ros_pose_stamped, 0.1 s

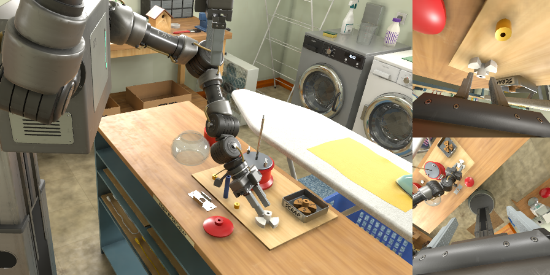R 379 -77 579, 0 0 -100, 0 -100 0, 110. L 593 58 56, 58 -41 -71, 57 82 0, 36. Base. Camera 283 -896 828, 11 87 -49, 99 -7 8
right_pose: {position: {x: 0.3791, y: -0.0774, z: 0.5792}, orientation: {x: 1.000, y: 0.000, z: 0.000, w: 0.000}}
right_gripper: {position: 0.1100}
left_pose: {position: {x: 0.5933, y: 0.0583, z: 0.0560}, orientation: {x: 0.277, y: 0.881, z: -0.116, w: 0.366}}
left_gripper: {position: 0.0359}
base: {forward: 0.0000, left: 0.0000, turn_left: 0.000}

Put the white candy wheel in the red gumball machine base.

right_pose: {position: {x: 0.3793, y: -0.0773, z: 0.5791}, orientation: {x: 1.000, y: 0.000, z: 0.000, w: 0.000}}
left_pose: {position: {x: 0.6020, y: 0.0529, z: 0.0458}, orientation: {x: 0.277, y: 0.881, z: -0.116, w: 0.366}}
base: {forward: -0.0001, left: 0.0000, turn_left: 0.000}
